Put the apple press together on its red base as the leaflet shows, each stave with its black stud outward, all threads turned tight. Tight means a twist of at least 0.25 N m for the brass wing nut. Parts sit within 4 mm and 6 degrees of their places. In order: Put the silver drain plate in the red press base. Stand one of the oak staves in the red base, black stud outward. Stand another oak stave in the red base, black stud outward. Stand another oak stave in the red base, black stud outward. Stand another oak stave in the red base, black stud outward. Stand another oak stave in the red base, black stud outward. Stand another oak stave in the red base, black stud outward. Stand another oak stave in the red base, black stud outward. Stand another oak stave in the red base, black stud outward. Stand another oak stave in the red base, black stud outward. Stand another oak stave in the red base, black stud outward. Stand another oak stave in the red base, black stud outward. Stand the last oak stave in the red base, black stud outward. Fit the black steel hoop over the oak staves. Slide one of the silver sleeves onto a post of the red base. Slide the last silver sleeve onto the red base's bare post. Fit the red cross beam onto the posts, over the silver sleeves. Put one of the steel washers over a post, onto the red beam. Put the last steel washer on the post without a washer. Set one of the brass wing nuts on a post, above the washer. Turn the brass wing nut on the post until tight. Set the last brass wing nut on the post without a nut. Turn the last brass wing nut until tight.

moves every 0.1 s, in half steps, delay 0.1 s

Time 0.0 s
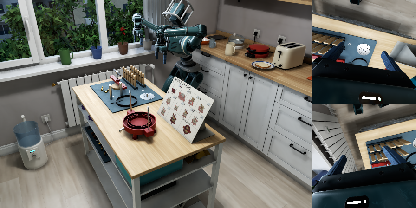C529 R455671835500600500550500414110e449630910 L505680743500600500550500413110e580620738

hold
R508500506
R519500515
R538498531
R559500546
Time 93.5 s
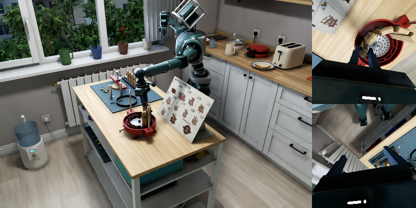C529 R513662824500600500502500400110e518623898 L480710619515599492451501413025e539649657

L500434500
L499418504500502500500
L494426529500510500500
L489450557500522500500
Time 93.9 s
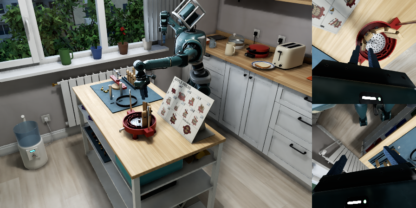C529 R513662824500600500502500400110e518623898 L479695622514599492448501414025e540645657

L485478581500540500500
L481498597501554502500
L478506606502562501500
L476508608504564501500
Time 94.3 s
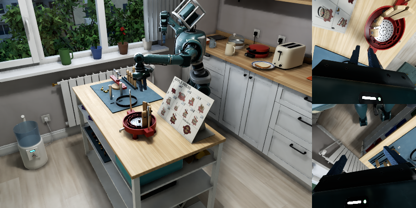C529 R513662824500600500502500400110e518623898 L475693641509599488421500438025e544646655

L478510608504564499500
L479512610504564499500
L477510610504564501500e481486507
L479510610504564501500e476480511
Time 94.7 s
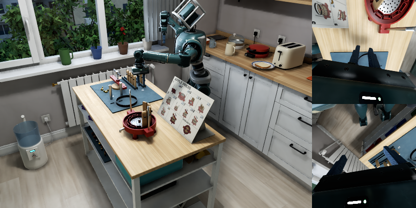C529 R513662824500600500502500400110e518622898 L470694664503599487402501480025e542645656

L479510610504562501500
L479510610504562499500
L478508608504564499500
L478510608506564498500
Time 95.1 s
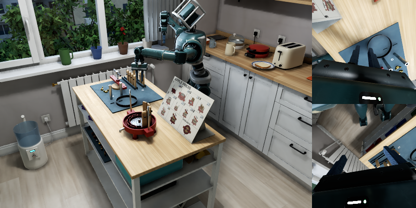C529 R513662824500600500502500400110e518623898 L465696687497599489404501527025e534642660

L479510610504562499500
L479508610504562499500
L478508608503562497500e441478541
L480508607503564497500
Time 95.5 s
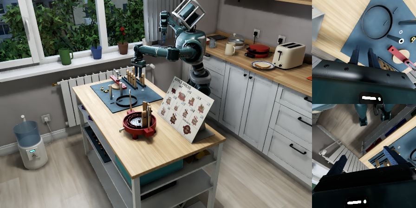C529 R513662824500600500502500400110e518623898 L461698710495600493426501567025e521638667

L481508609503564497500
L481510609503562497500
L478508608504562499500
L480508607502562499500
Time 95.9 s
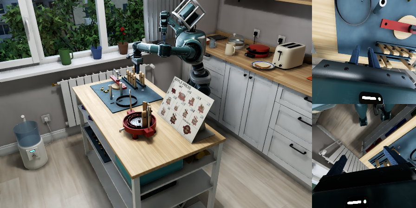C529 R513663824500600500502500400110e518623898 L456700733494600497465501594025e508637679

L481508609501562498500e442500574
L481508609501564498500e445500580
L480508607501564498500e450504582
L480510607501562498500
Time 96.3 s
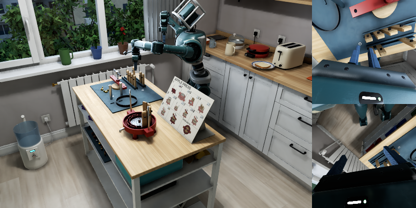C529 R513662824500600500502500400110e518622898 L452701757496600500511501599025e496637696

L480508607499562498500
L482508607499562498500
L480508607499564498500
L480510607499564498500
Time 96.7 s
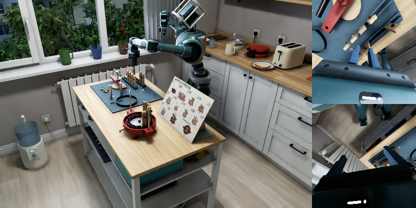C529 R513662824500600500502500400110e518622898 L447703780498600501554500584025e489641717

L480512607499562498500
L480514601500558500500
L483528581500544500500
L487540558498526501500
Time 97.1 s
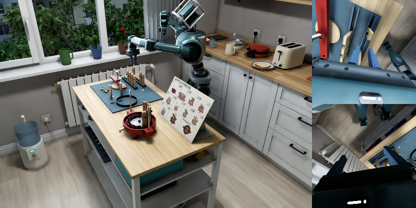C529 R513662824500600500502500400110e518622898 L444707801500600500583499555025e487647740

L492540531
L496530509501502502500
L498516499
hold
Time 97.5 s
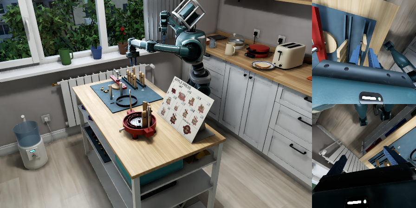C529 R513662824500600500502500400110e518622898 L443714805500600500586500551025e488651745

hold
hold
L500508500
L500518500
L500532500
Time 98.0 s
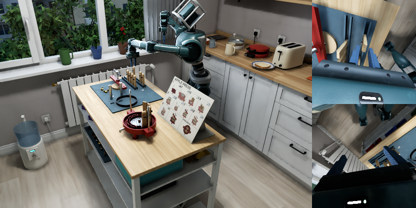C529 R513662824500600500502500400110e518622898 L443715805500600500586500551025e488652745

L500536500
L500532500501500502500
L500522500
hold
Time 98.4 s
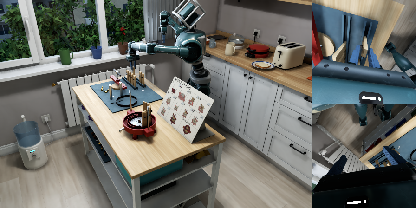C529 R513662824500600500502500400110e518622898 L443722804499600500586501551025e487655745

hold
L500500500
L500500500500500500475
hold
hold
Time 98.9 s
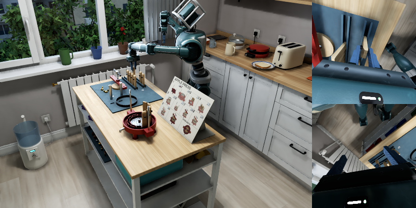C529 R513662824500600500502500400110e518622898 L443722804499600500586501551015e487655745

hold
hold
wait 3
L500480500
L500458500
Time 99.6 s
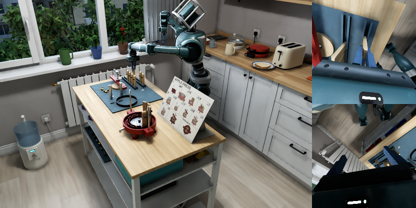C529 R513662824500600500502500400110e518622898 L443722804499600500586501551011e487655745

L499426498
L499404498
L499390498
L499394496
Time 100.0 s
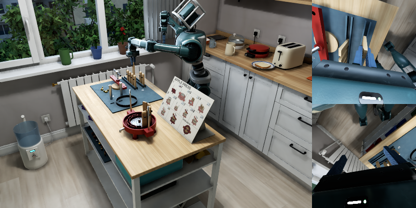C529 R513662824500600500502500400110e518622898 L443705804499600500586501551011e488645744

L496412478499494498500
L490436455499486498500
L483460432500468500500
L481478416500448500500
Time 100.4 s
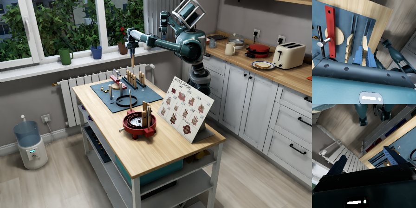C529 R513663824500600500502500400110e518622898 L441688798499600500582500558011e489638738

L480490408500438500500
L479494404500436500500
L479496404498434501500e508486433
L479496404499434498500e510486439
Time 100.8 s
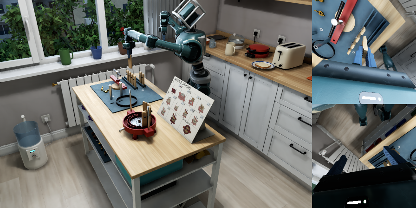C529 R513663824500600500502500400110e518623898 L437686778499600500548500588011e489635722

L480496406499436498500
L479496404500436500500
L481498403498434501500
L486498404500434500500
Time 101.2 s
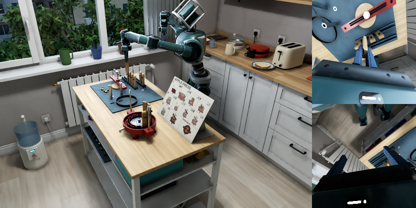C529 R513662824500600500502500400110e518622898 L433685758499600500502500600011e492634710

L488498404500436500500
L491496403500436500500
L493496402498434501500
L498496403498434501500
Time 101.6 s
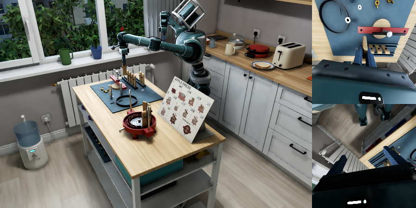C529 R513663824500600500502500400110e518622898 L431684737500600500455500589011e496634698

L502496404500436500500
L504496403500436500500
L507496405500436500500
L510496404500434500500
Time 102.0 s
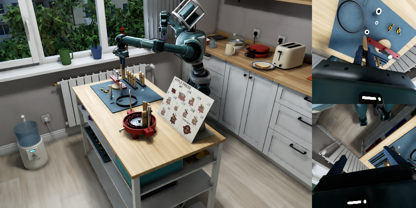C529 R513662824500600500502500400110e518622898 L431684717500600500419500558011e502634688

L515496404500434500500
L519496403498434501500e532498460
L521498405498436501500e535494463
L524496406500436500500
